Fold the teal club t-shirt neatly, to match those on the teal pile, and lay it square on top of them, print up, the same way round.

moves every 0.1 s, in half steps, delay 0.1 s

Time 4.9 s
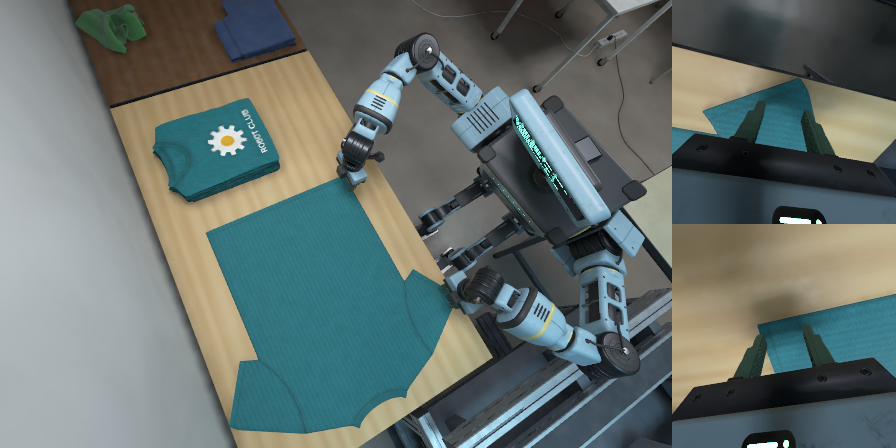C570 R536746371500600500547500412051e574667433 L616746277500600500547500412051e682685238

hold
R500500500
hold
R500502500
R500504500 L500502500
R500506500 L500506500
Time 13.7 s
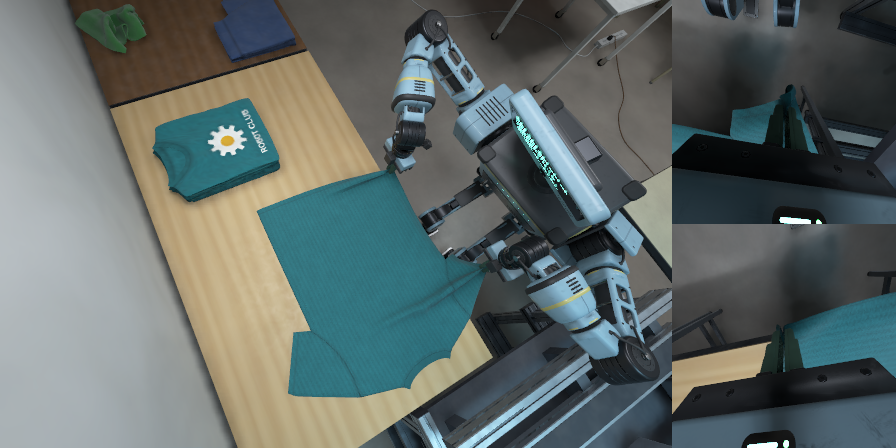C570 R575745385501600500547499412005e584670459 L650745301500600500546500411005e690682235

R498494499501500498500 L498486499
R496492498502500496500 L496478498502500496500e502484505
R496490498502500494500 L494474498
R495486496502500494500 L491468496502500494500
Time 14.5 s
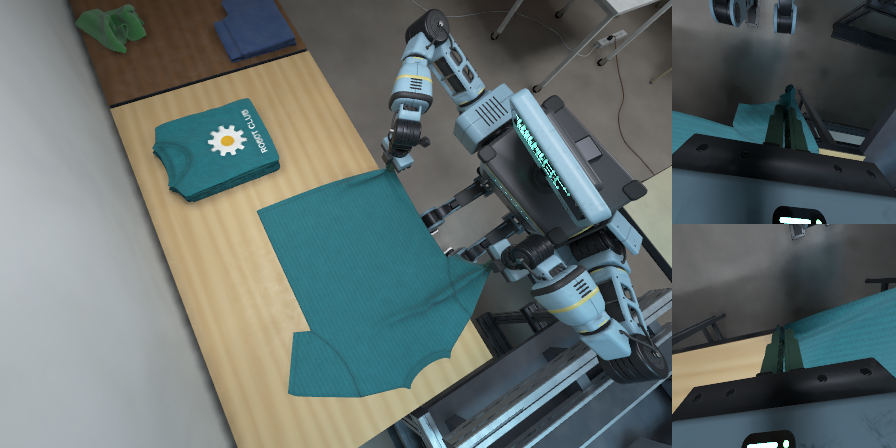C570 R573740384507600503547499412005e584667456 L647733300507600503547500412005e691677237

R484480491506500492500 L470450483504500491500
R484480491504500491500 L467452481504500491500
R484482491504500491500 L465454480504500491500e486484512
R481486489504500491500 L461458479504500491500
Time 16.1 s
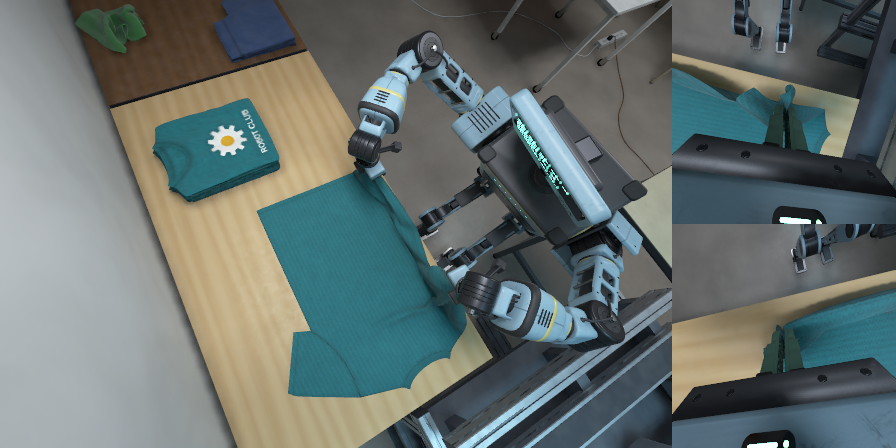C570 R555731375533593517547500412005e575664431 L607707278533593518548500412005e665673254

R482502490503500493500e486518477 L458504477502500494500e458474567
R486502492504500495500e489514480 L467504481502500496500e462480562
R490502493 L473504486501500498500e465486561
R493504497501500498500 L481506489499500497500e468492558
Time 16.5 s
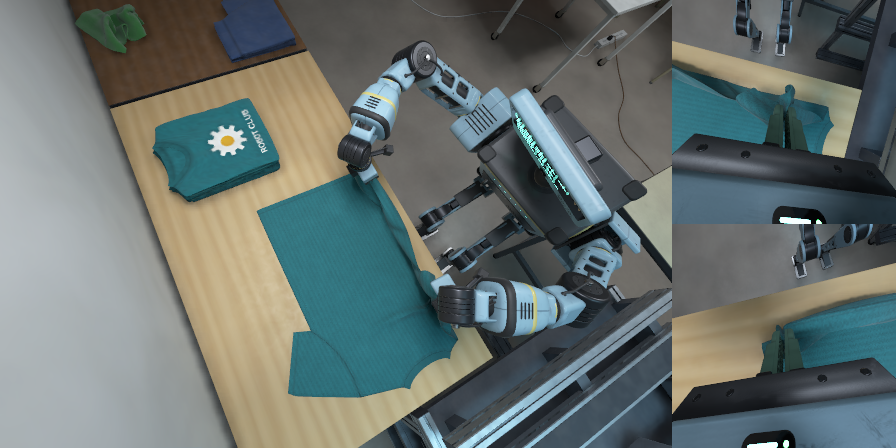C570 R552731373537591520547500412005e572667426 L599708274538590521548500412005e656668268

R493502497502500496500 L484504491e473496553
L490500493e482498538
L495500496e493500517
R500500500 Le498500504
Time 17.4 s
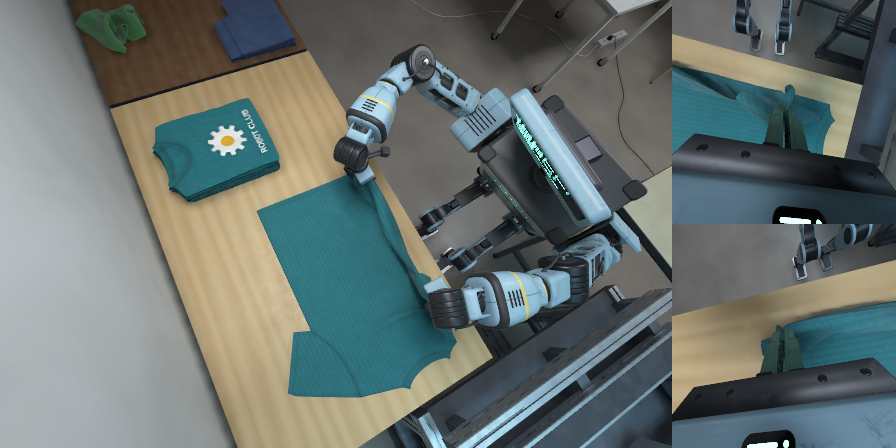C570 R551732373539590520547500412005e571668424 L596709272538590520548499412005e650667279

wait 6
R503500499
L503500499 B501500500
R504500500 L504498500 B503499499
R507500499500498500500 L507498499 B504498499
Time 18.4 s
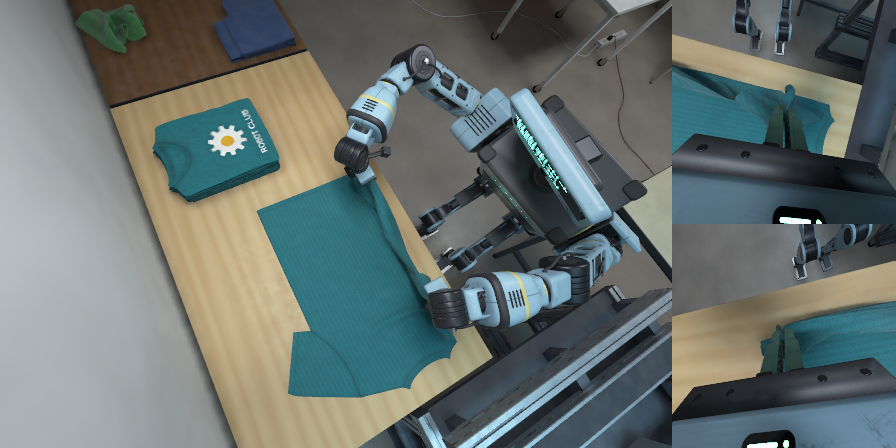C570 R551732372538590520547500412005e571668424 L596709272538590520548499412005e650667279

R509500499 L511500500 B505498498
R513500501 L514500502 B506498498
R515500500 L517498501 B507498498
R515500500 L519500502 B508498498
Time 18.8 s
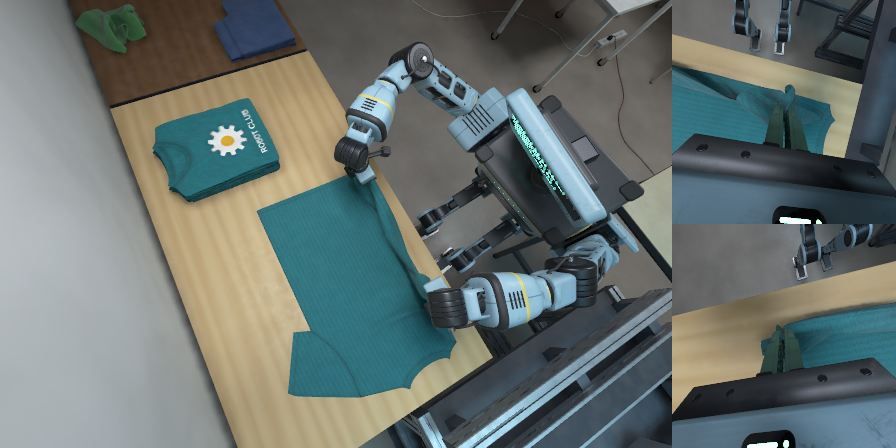C570 R551732373538590521547500412005e570668425 L596709272539590520547499412005e650663277

R517500501500498500500 L522500500502498501500 B509497497
R520500500 L523500501 B510497497
R520500500 L525498502500498500500 B511497497
R522500500 L527500503 B512497496
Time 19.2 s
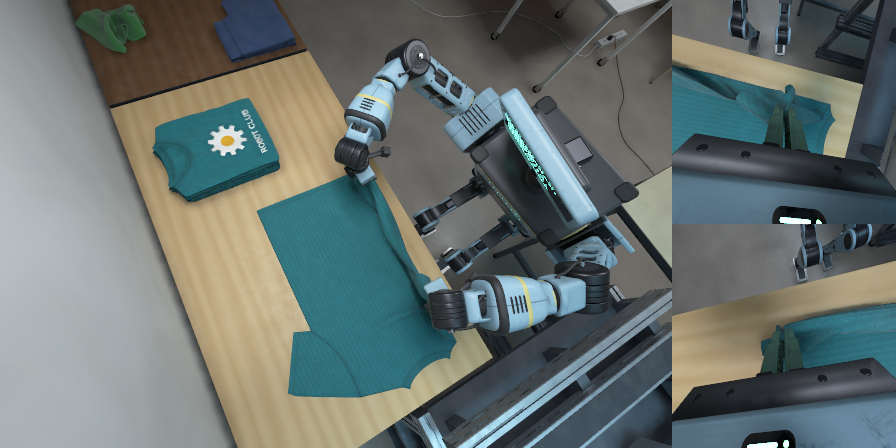C570 R551732372538590521547500412005e566667427 L596709272538590520547500412005e651656273

R524500499500498500500 L530500501500498500500 B512496496
R526500500 L532500502e535488467 B513495496
R528500501500498500500 L533498503501498498500e539500453 B514495496
R528500500 L534502501e536504454 B515496495
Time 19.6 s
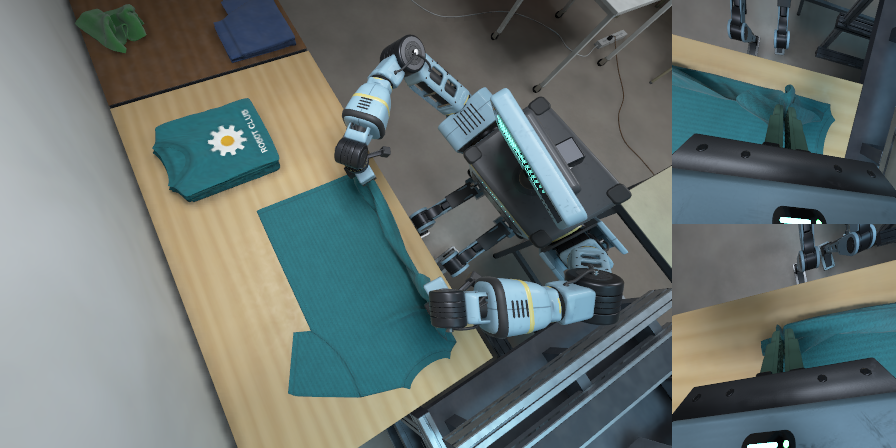C570 R551732372538590520547500412005e563666428 L596708272538590520547500412005e651653268

R529500499501498498500 L536502501500498500500e539502457 B515496495
R530498499 L538498502e540502458 B515495495
R532498500498498499500 L537498504500498500500e537504461 B515495495
R532500501 L537500504e535506464 B516495495
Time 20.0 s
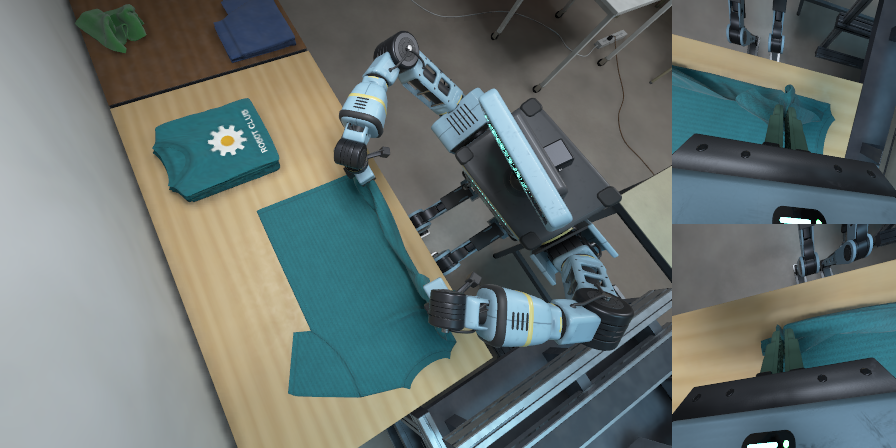C570 R550732372539590521547500412005e559665430 L596708272538590520547499412005e651654257

R532502500500498500500 L538502502501498498500e535510464 B517495495
R530500499 L538500501500496500500e537510465 B517495495
R530498499500498500500 L540500502e537508469 B516495495
R533500502500496500500 L541498504500498500500e536508471 B516494495
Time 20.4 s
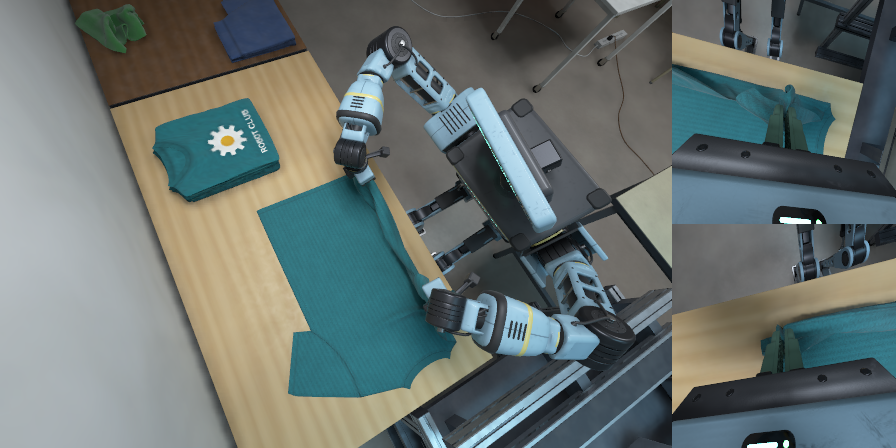C570 R550732372538590520547500412005e554664431 L595709272538590520548499412005e650655248

R533500502 L539498504e534510472 B516494495
R530500500 L537500503503498499500e533512474 B516495495
R530500500501498498500 L537502503e532512475 B516495495
R532498499 L537500503500498500500e531510477 B516495495
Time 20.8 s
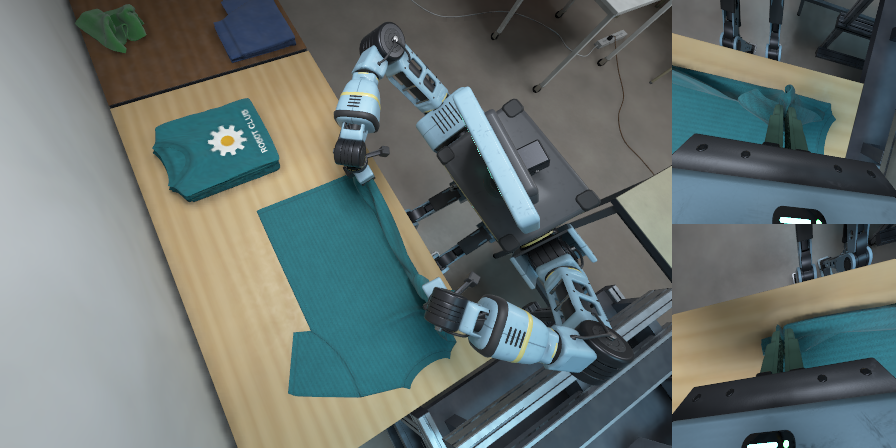C570 R550732372538590520547500412005e547662433 L595709272538590520547500412005e648658239

R530500500500498500500 L537498504e531510479 B516495495
R527502501500498500500 L535500503501498498500e528512480 B515496495
R528500499 L534500501501498498500e527512482 B514496496
R528498499500498500500 L533500503500498500500e527512482 B513496496
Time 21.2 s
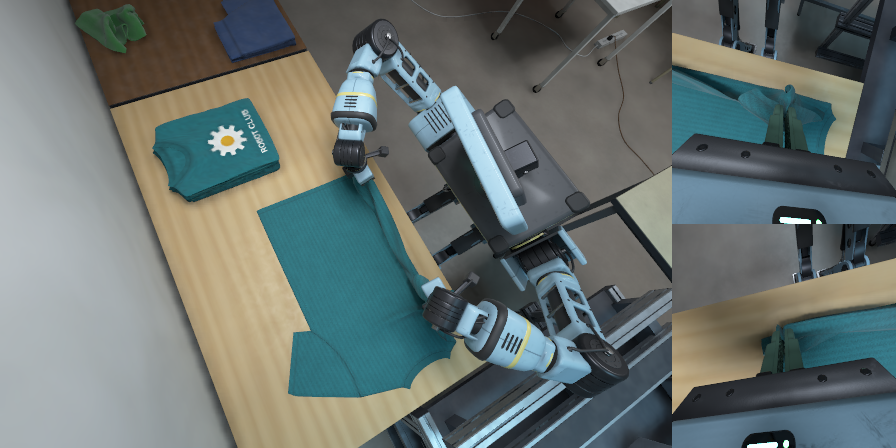C570 R550732372539590520547500412005e543661433 L595709272539590520547499412005e646660235

R525498500 L532500504500498500500e527512484 B513496496
R523500501 L528500503e523510487 B512496496
R523500501 L527500500e521510488 B511496496
R521500500500498500500 L525498502500498500500e521508488 B510497497
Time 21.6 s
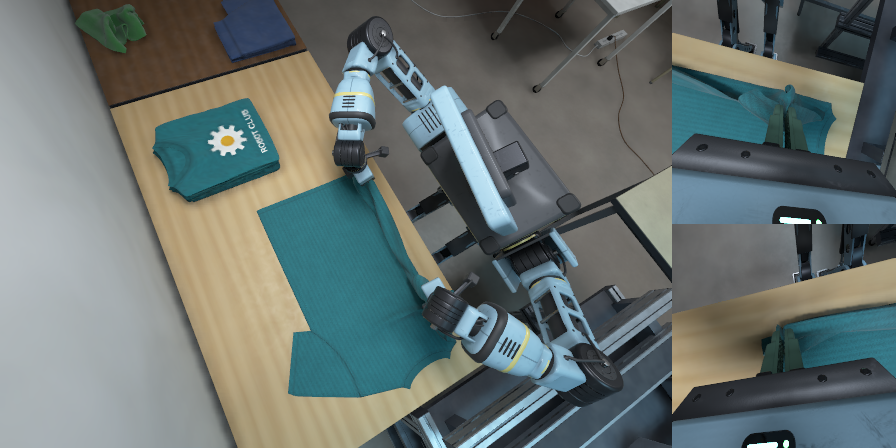C570 R549732372538590520547500412005e539660434 L595709272539590520547500412005e644662230

R519500500 L522498503e518508489 B510497497
R517500499 L521500500e516508490 B509497497
R515500500 L516502501e513508492 B508497497
R512500502 L516500503501498498500 B507498498
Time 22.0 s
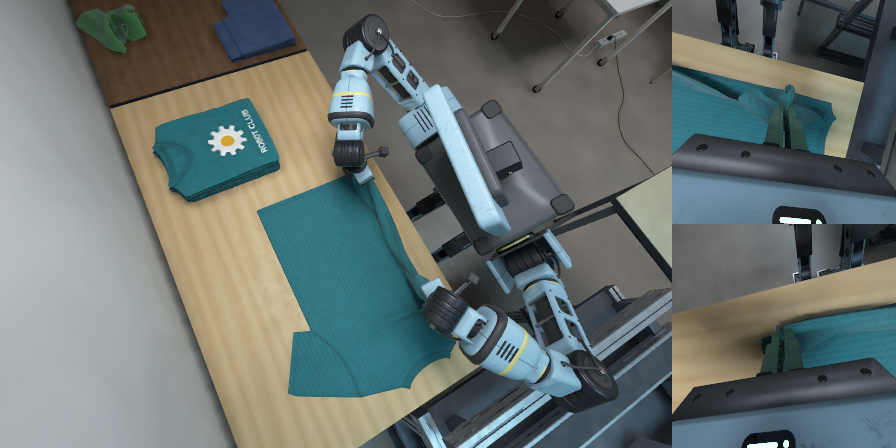C570 R549732372538590520547500412005e536659434 L594709272538590520547500412005e643664227

R511500499500498500500 L515498500 B505499499
R509500499 L511500499 B504499499
R508498500 L508500500 B503499499
L506500502 B502499499
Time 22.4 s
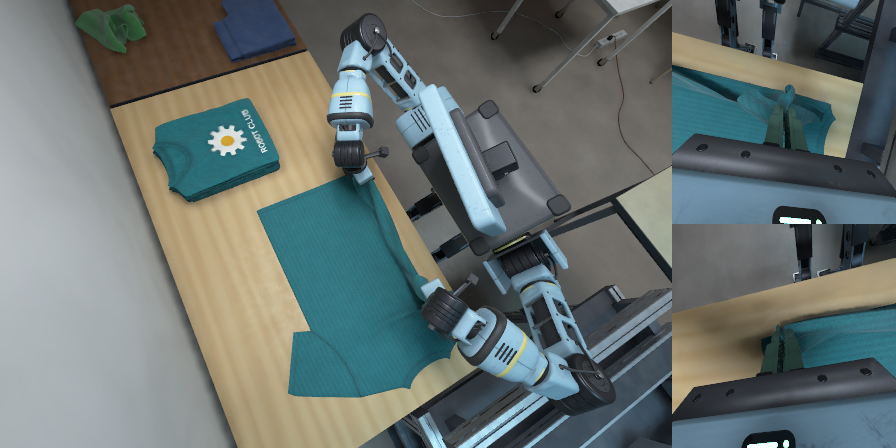C570 R549732372538590521547500412005e534659433 L595709272539590520547499412005e642665225

hold
R501500498
hold
hold
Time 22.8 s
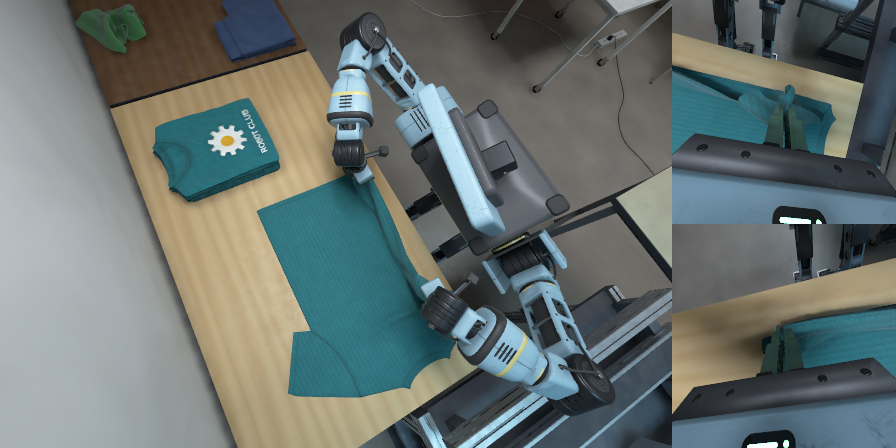C570 R549732372538590521547500412005e534659434 L595709272539590520547499412005e642665225

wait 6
E506510
E521533
E536559
E545573
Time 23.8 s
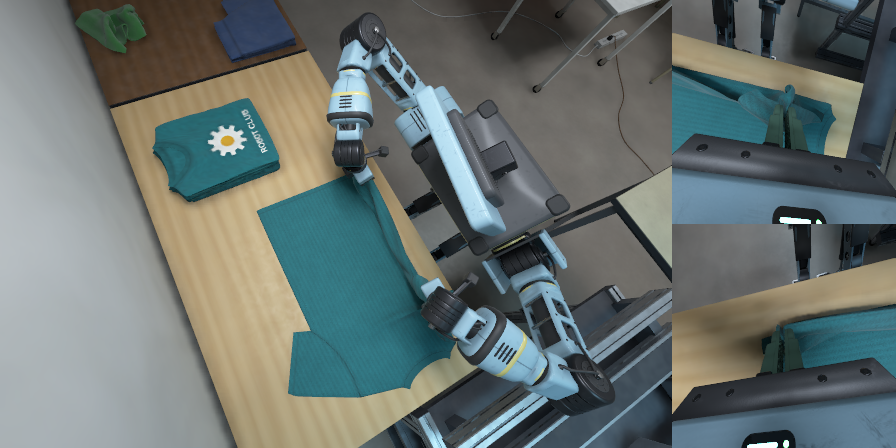C570 R549732372538590521547500412005e534659434 L595709272539590520547499412005e641665225

E539563
hold
hold
hold
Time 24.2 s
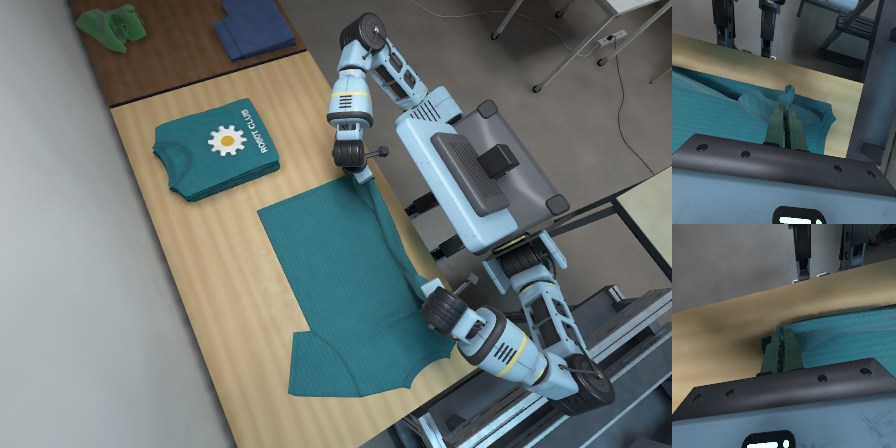C570 R549732372538590521547500412005e534659434 L595709272539590520547499412005e641665225

hold
hold
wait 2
R498500499501500498500 L495502497501500498500
R495502497502500496500e489514496 L488506493502500496500e484514496
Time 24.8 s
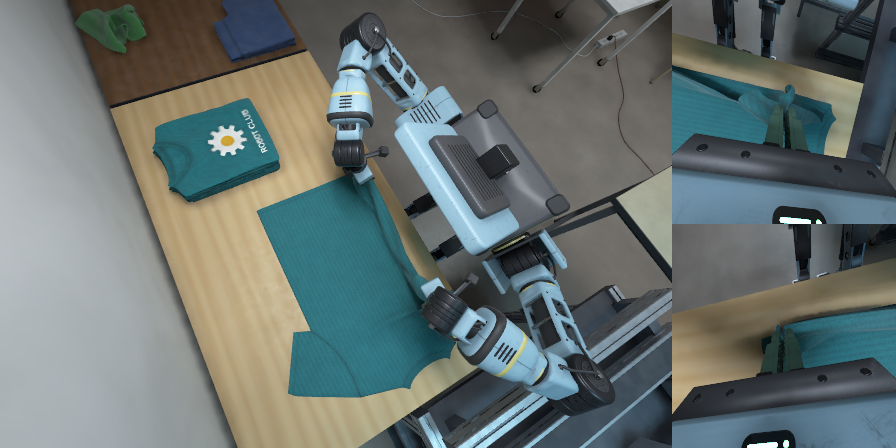C570 R549732372538590521547500412005e534659434 L595709272539590520547499412005e641665225

R493504496503500495500e482522495 L481510489503500495500e475526491
R491506495505500491500e480524491 L475514487504500493500e468532492
R488508493506500489500e481524485 L468518483505500491500e463534493
R486510492507500488500e478526481 L465522481506500489500e460530499
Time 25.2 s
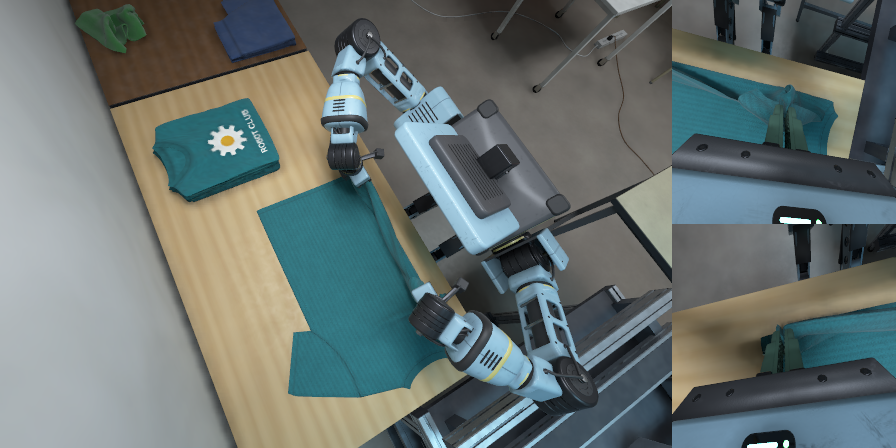C570 R548732371543587523547500412005e531662432 L590711269543587523547500412005e637669224

R486512492507500488500e479526480 L463526480506500489500
R486512492507500488500e479526480 L463530480506500489500
R488512493508500486500e479528480 L465534481507500488500
R489512492508500486500e479530480 L467534482507500488500
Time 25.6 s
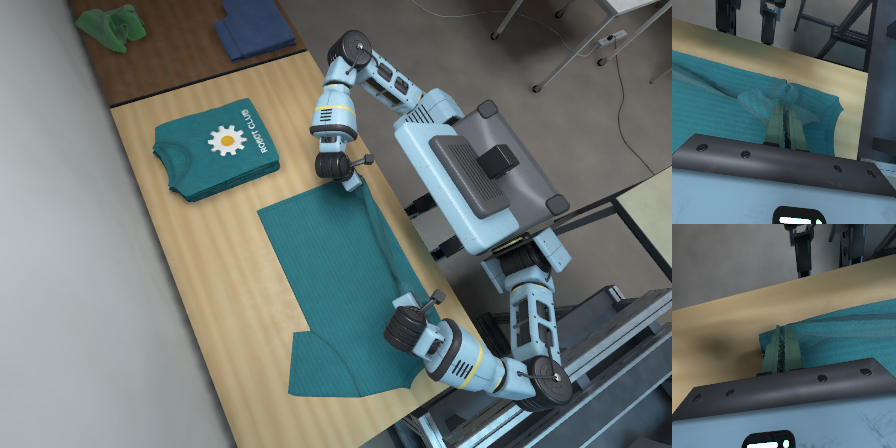C570 R545735370551582527547500412005e527668428 L582717265550582527547500412005e628675224

R488514493508500486500e481530481 L468536483507500488500e461516513
R488514493507500488500e484530480 L472538485506502489500e464516512
R489516494507500488500 L475540487506502489500e465522510
R491516495508500486500 L478540486506500489500
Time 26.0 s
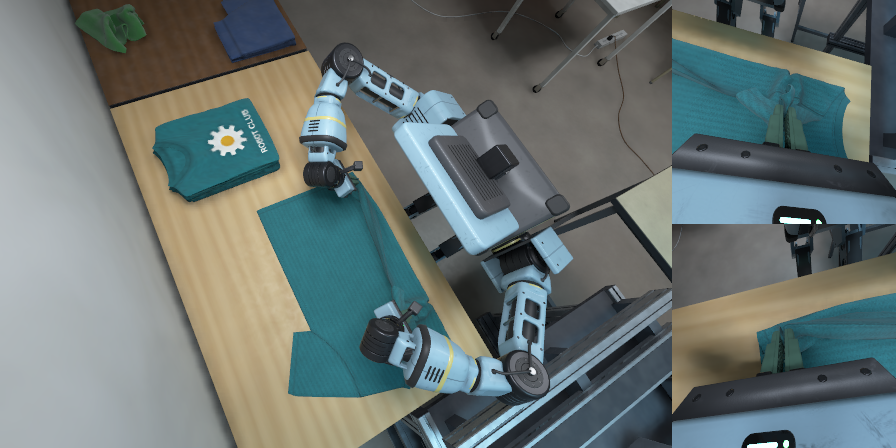C570 R542738368559574531547500412005e523674424 L575725262558576530547500412005e620679227

R491516495508500486500e486526479 L480542487507500488500
R493516496508500486500e486534483 L481544489507500488500
R493516496507500488500e488534484 L483542493506500489500e466520513
R495516497506500489500e490530485 L488540493505500491500e472510514
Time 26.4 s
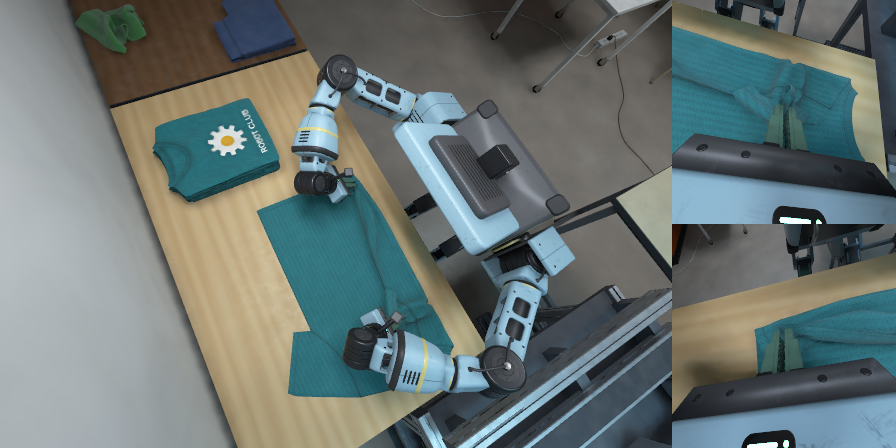C570 R540741367566566535547500412005e520680419 L571734259564569534547500412005e612686229

R496512498506500489500e492524486 L491534495505500491500e476510514
R496510498505500491500 L493530496504500493500e480512512
R496508498504500493500 L495522497503500495500e484510509
R498506499 L498516499502500496500e490506506
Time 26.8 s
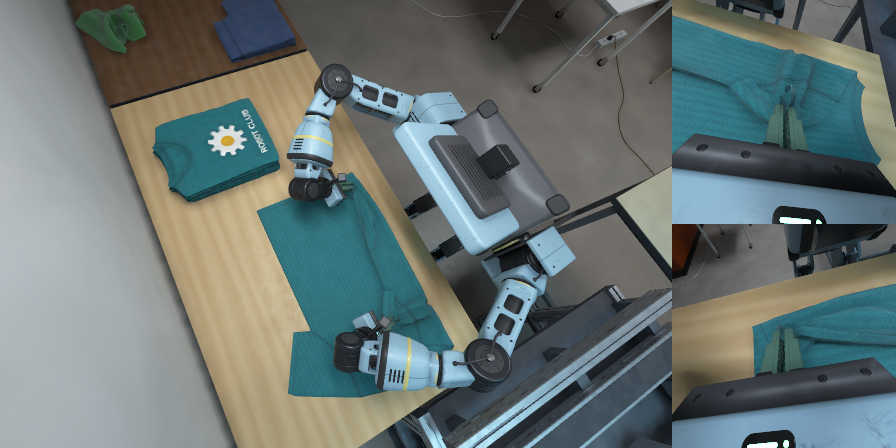C570 R539744367571560538547500412005e518685417 L569741258568563536547500412005e607688232

R500504500501500498500 L500508500
hold
hold
hold
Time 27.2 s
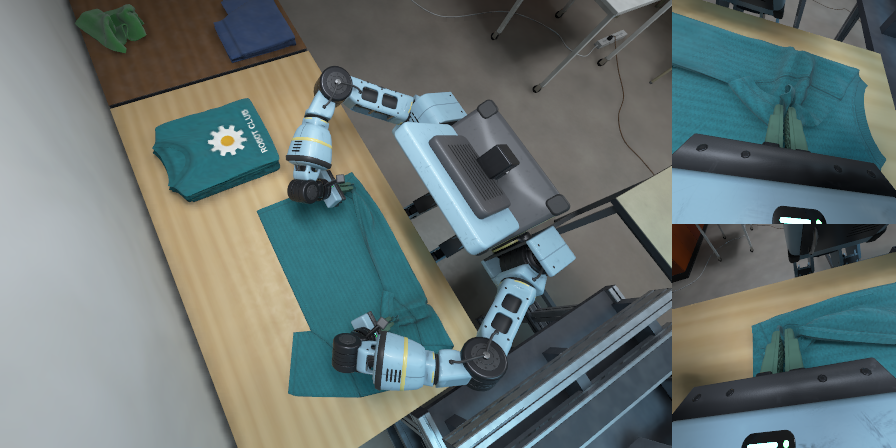C570 R539745367572558538547500412005e517686416 L569742258569562537547500412005e606689233

L500500500
R500500500500500500510 L500500500500500500510
R498500504 L502500496
R496500507500500500516 L504500493500500500516
R491500509 L504500489e502492501
R488500509500500500512 L501500485500500500512e498490504
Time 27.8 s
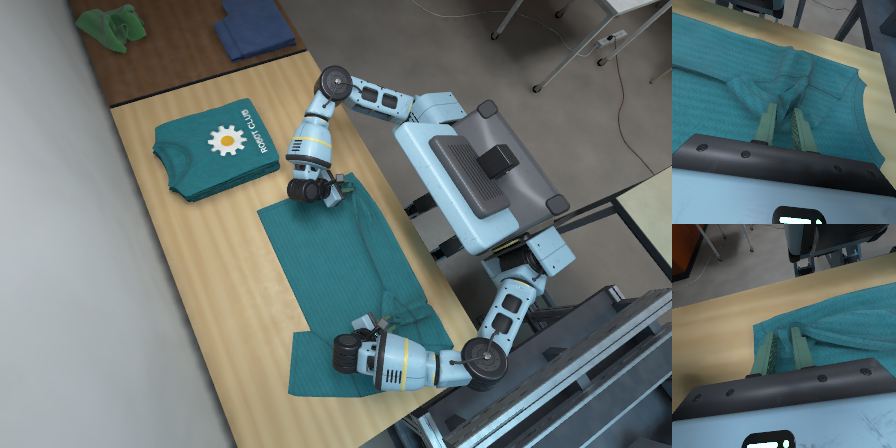C570 R539745367572558538547500412028e517686416 L569742258569562537547500412028e606689232

R485500506 L497500485e494492506
R483500502 L494500485e495490509
R481498497498500504500 L493498487498500504500
R481496494495500509500 L490496490495500509500
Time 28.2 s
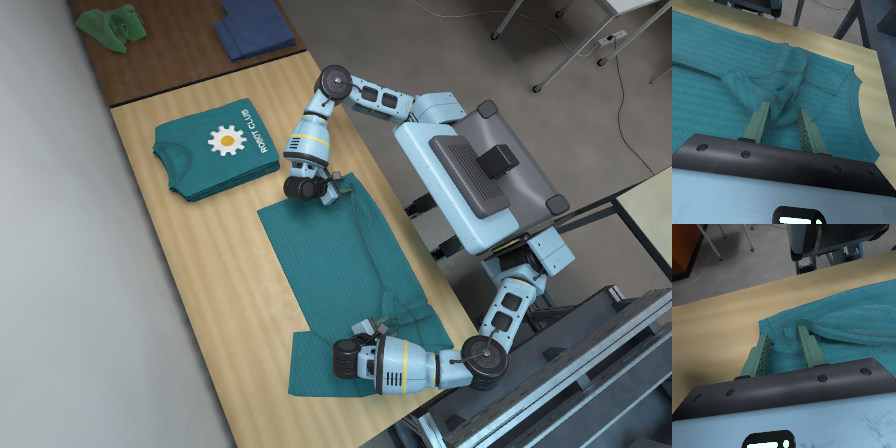C570 R536745369572558538547500412040e517687417 L569742254569562537547500412040e605687234

R475494487492500514500 L482494490492500514500
R468492483490500518500 L475492487490500518500
R460488478488500523500 L468490483488500523500
R457484474486500526500 L465486481484500525500
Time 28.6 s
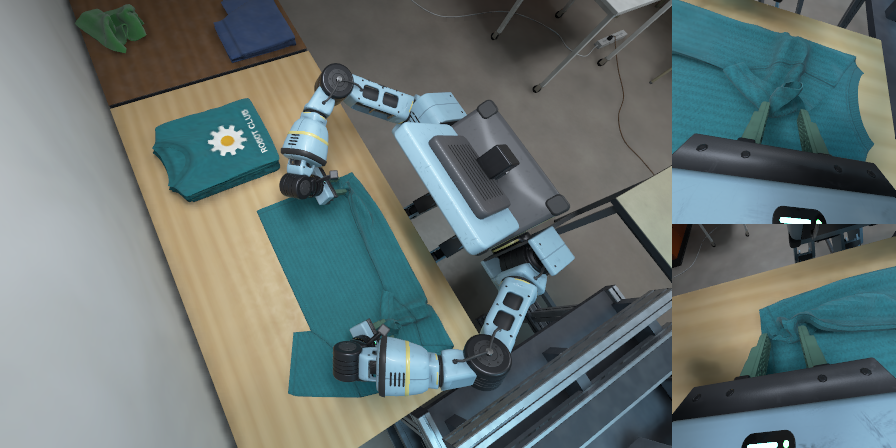C570 R530743366566567535547500412040e518684416 L565741252563570534547500412040e606685234

R455480473485500528500 L465484481485500528500
R454480475484500530500 L465482481485502528500e514468503
R453478474484500530500 L465480481485500528500e513464505
R454474475485500528500 L464476483484500530500e515468501
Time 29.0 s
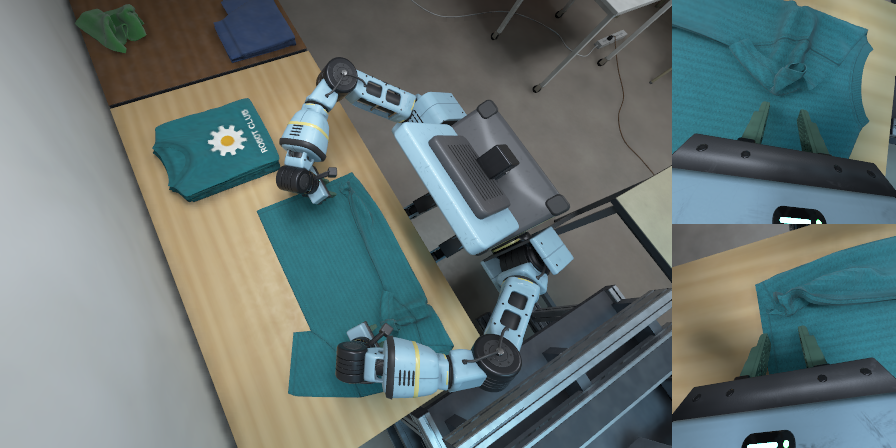C570 R520739361551582527547500412040e520679416 L558738248547584525547500412040e608679234

R454472475485500528500 L465476481485500528500e520486493
R454470475485500528500 L465474481485500528500e519492490
R456468476485500528500 L465472481485500528500
R458468477485500528500 L467470482485500528500
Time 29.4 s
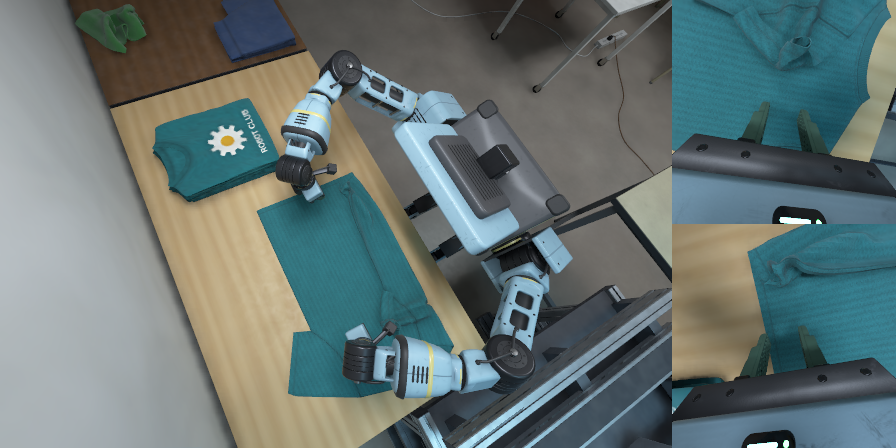C570 R510733356532593517547500412040e522674417 L550733244528595515547500412040e611675234

R461470479487500525500 L472474485487500525500e517490493
R467472482489500521500 L475476487489500521500e514498492
R475478487491500516500 L481482489491500516500e511502492
R482484490493500512500 L486486492493500512500
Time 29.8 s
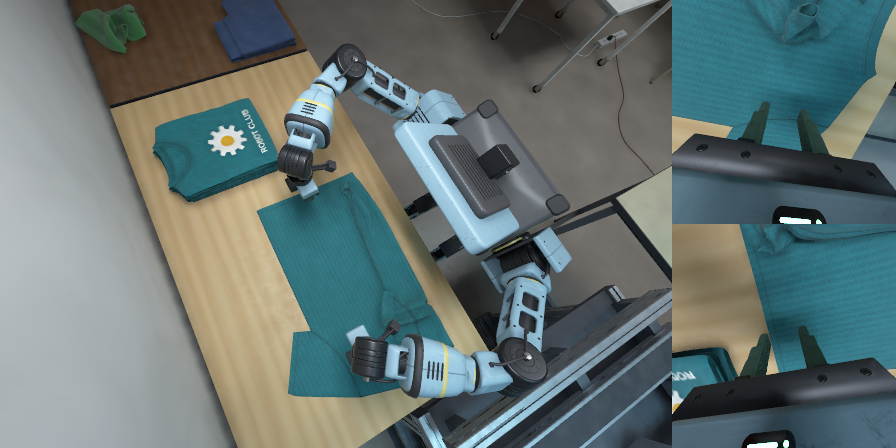C570 R502727351514599508547500412040e524670418 L544727241510599505547500412040e615673232

hold
R498498499 L498498499
L500500500
hold
L502500501
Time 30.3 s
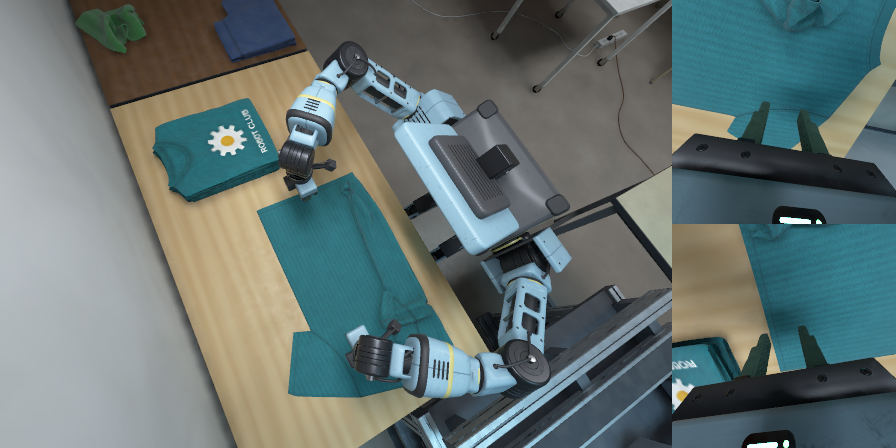C570 R500725350509599505547500412040e524668418 L542725240505600502547500412040e616673232

R510500503 L509500505
R519500506501500498500 L517498511501502498503
R531500510502500496500 L527496517502504496500
R541502513502500496504 L535498524503504495504
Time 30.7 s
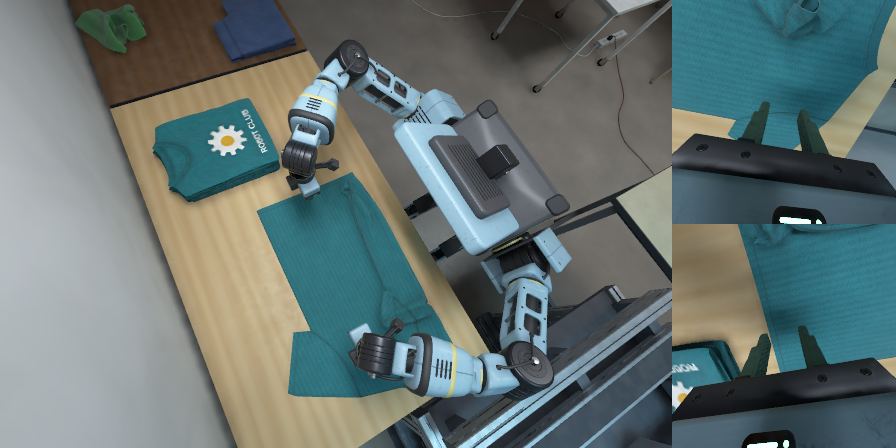C570 R503725351510599505547500412040e524668419 L544725241506600503546500411043e617672231

R551504519503500495500e504502527 L546498529506504494500
R561504522504500493505e504504530 L554496534506504494503
R566504525504500493500 L558496536504506493500e534508480
R566506525504500493500 L559498539505506491500e529522477
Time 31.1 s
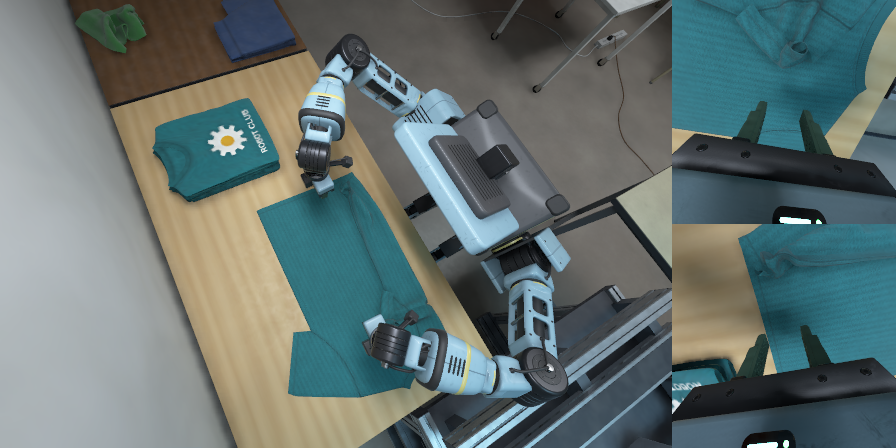C570 R514726355514599507547500412046e525668424 L555724248510599505543501410047e624671228

R566508525502500492500 L559500539507506492500
R566512525504500493504 L558502536507506492503
R564510525504500493500 L560500537507506492500
R564512525505500491500 L560504540507508490500
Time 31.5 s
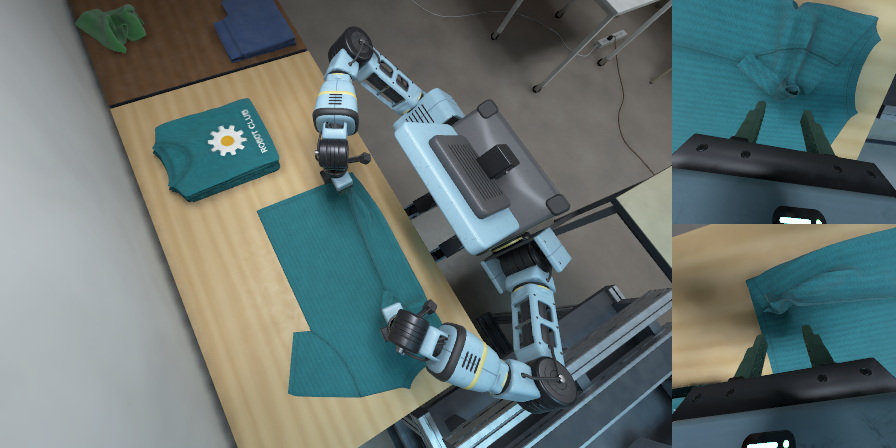C570 R529728360518598510547500412050e527667430 L567724256515598508539502408050e630675224

R565514526504500493500e504508523 L562516541507508490500
R568518530504500493500 L564526542507510492500e525524484
R567526532503500495500 L560536537507510492500e519534483
R563532530503502495500 L547542530507508492500e512530486
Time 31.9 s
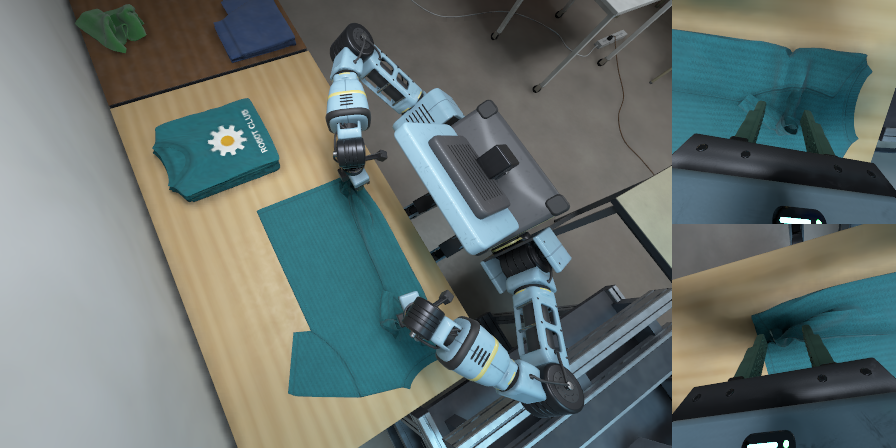C570 R543731366523597512547500412050e528668435 L581728264522597511532504405050e636678221

R546540520503500495500 L527548517506508494500e505522491
R526544512 L511550506505508496500e498520495
R510544503500500496500 L502550501504508497500
R502542501 L500546500502506501500
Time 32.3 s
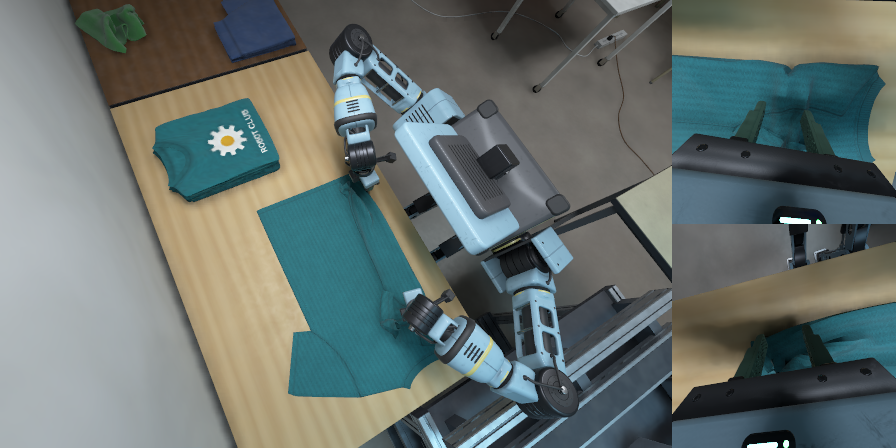C570 R552740370526596514547500412050e528671437 L586738267526595514527506404050e637683219

R500536500500500500500 L500538500502504501500
R502528501 L500530500502502501500
R500514500
L500504500
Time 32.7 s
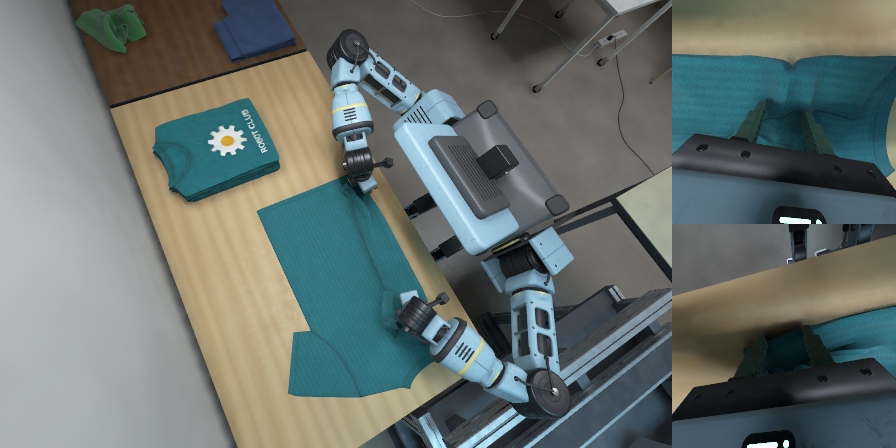C570 R552747370526596514547500412050e526674435 L586746267526595514524507403050e636687218

hold
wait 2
R495502497 L494502499
R491502495 L490504497
R488504493 L484506496
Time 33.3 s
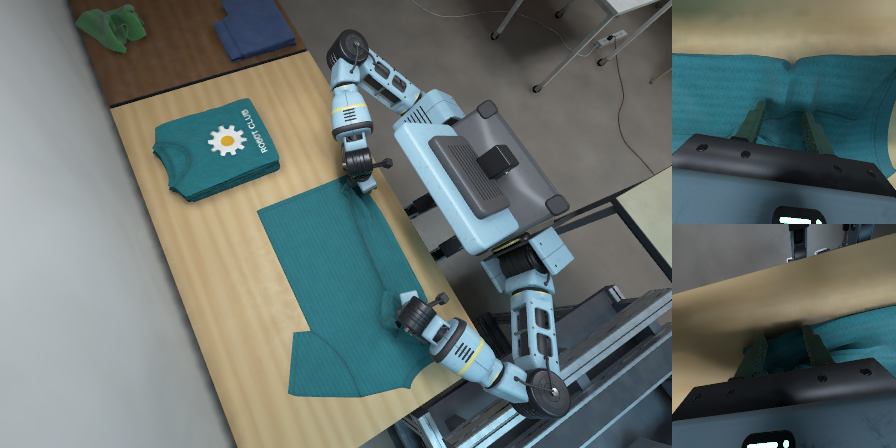C570 R551747369526596513547500412050e526674435 L586746267526596514524508403050e636688218

R484504491 L481508494
R479504489 L476510494
R475504487 L473510492
R469504485 L466506491
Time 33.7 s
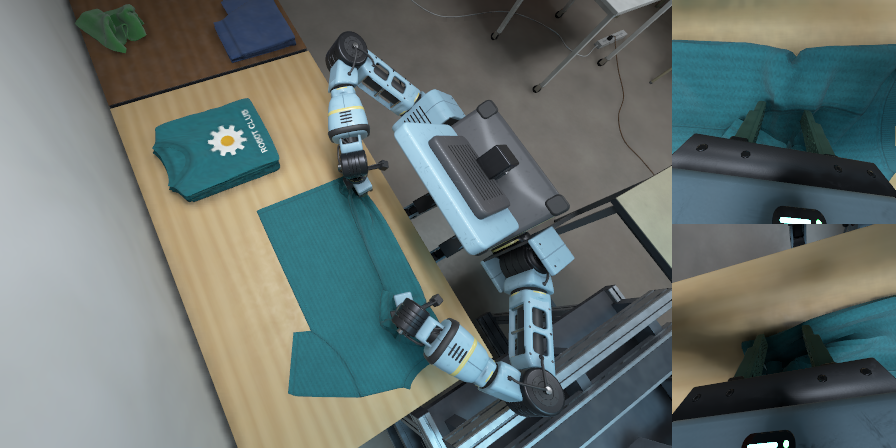C570 R548748368526596514547500412050e525674434 L582748266526595514524508403050e633688218

R466504484 L460502490e471494512
R464502483 L457502490
R459502482 L453500490
R458500482 L453500490
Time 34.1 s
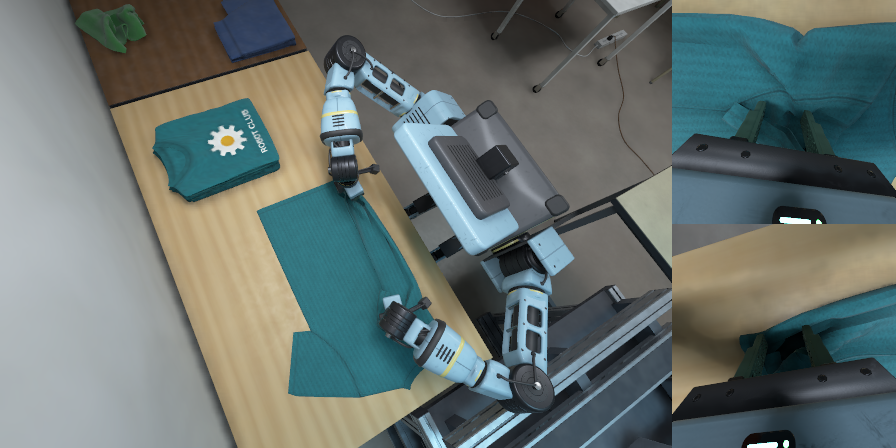C570 R541748364526596514547500412050e524675431 L574748264526595514524508403050e627688220

R458500482 L450500491
R458500482 L450500491
R458500482e491510484 L451500489
R459500482 L451502489
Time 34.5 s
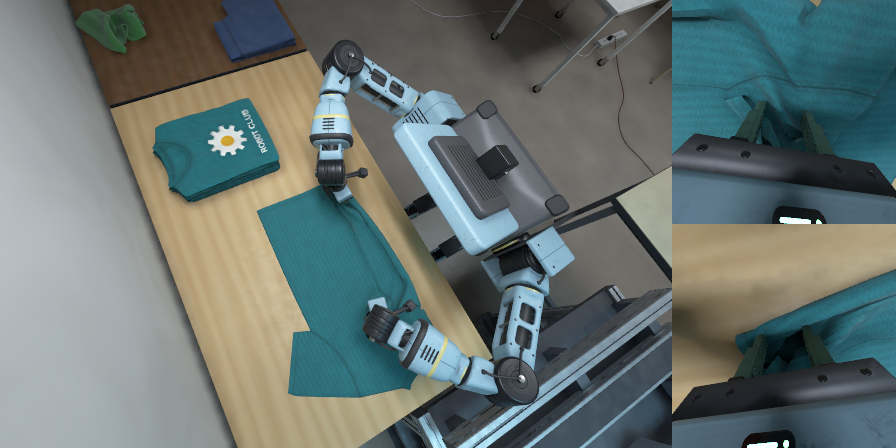C570 R530748360526595514547500412050e522676426 L562748262526595514524508403050e617689225

R458502484 L451502489
R458502484 L452502488
R459500482 L455500487
R460496481498500504500 L455500487497500501500e467496523
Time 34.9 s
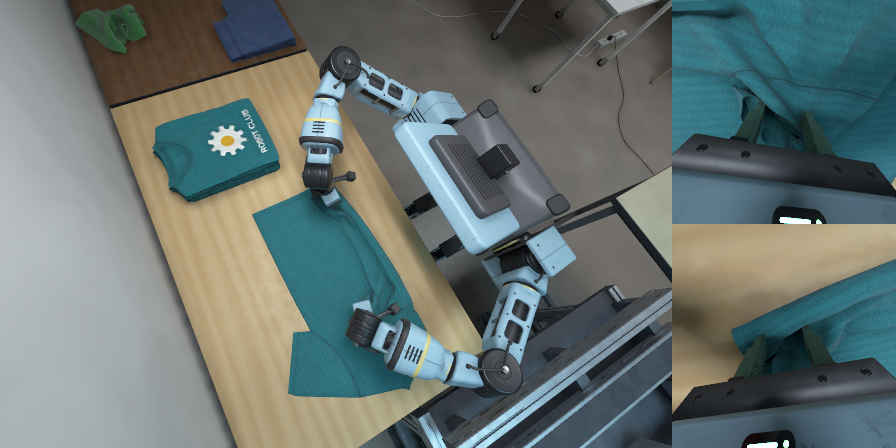C570 R523749357526596514547500412050e521677423 L553749260526595514524508403050e611690228

R459492482496500507500 L456498485496500503500
R459486482494500511500 L455492482494498506500
R461482483494500511500 L456488481495494509500
R464478483494500511500 L458482482494494511500
